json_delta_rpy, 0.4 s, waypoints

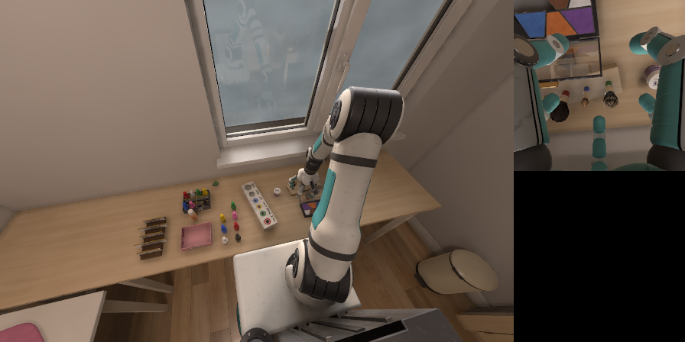R 465 -185 136, 1 1 -100, 88 47 1, 107, tips 0 -62 147, 59 -19 147, 36 50 147, -36 49 147, -58 -19 147. Base. Camera 17 169 908, 62 -14 -77, -21 -98 0

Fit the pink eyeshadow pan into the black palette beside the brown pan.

{"arm": {"position": {"x": 0.2, "y": 0.1, "z": -0.1}, "grip": 0.90, "thumb": {"thumb_x": 0.0, "thumb_y": -18.4, "thumb_z": 0.1}, "index": {"index_x": 17.4, "index_y": -5.8, "index_z": 0.1}, "middle": {"middle_x": 11.2, "middle_y": 15.4, "middle_z": 0.1}, "ring": {"ring_x": -11.2, "ring_y": 15.9, "ring_z": 0.2}, "little": {"little_x": -18.2, "little_y": -5.8, "little_z": 0.2}}}
